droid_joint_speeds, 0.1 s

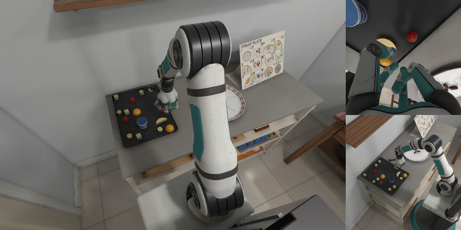R joints 9 29 108 0 42 97, 563 -78 931, 0 0 -100, -26 -96 0, 49, tips 0 -38 146, -20 7 93, 23 31 147, -12 16 147, -19 -6 146. Torso joints 700. Base. Camera 10 154 1639, 55 -26 -79, -43 -90 0

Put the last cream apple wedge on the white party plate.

[-0.26, -0.05, 0.16, 0.03, -0.13, 0.21, 0.69, 0.000, 0.000, 0.000, 0.000, 0.000, 0.000, 0.000, 0.000, 0.000, 0.000, 0.000, 0.000, 0.000, 0.000, 0.000, 0.000, 0.000, 0.000, 0.00]
